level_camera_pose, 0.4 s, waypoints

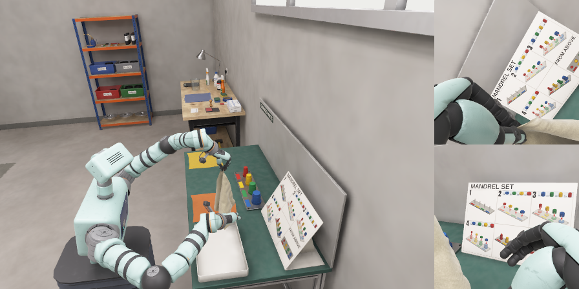R 12 869 998, -9 65 75, 99 1 12, 44, tips 13 11 105, 18 68 105, 3 68 105. L 0 681 1106, -3 97 24, -99 0 -12, 0, tips 14 -31 106, 16 -41 105, 4 -37 105. Base. Camera 1131, -2 45 89, 100 4 0
R503717499491565575599501512044t500500500i500500500m500500500 L500670526497597524401500488000t500500500i500500500m500500500 B500500500

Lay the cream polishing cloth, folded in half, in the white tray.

R503716498491565575599500512044t500500499m500501500 Lt499486495i501509496m500502498
